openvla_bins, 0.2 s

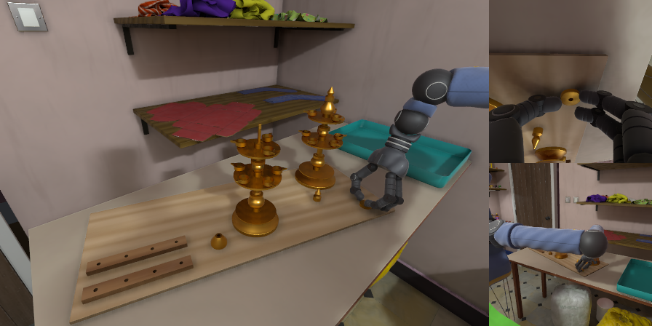R 365 121 732, -36 90 24, 37 37 -85, 23, tips 0 -26 159, 15 23 161, -15 18 160. Camera 478, 2 -87 -49

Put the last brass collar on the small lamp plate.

128 128 128 128 128 128 37 128 128 128 128 128 128 128 126 128
